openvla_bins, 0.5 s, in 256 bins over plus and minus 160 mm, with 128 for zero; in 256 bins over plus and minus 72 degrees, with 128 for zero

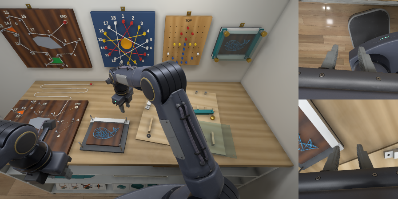R -130 45 782, -1 68 73, 51 -63 59, 34. L -271 229 444, 0 68 73, 100 4 -4, 40. Base. Head -16 47. Camera 703, 0 -68 -73

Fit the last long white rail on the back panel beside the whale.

169 103 151 128 165 168 79 128 128 128 128 128 128 94 128 128 128 128 128
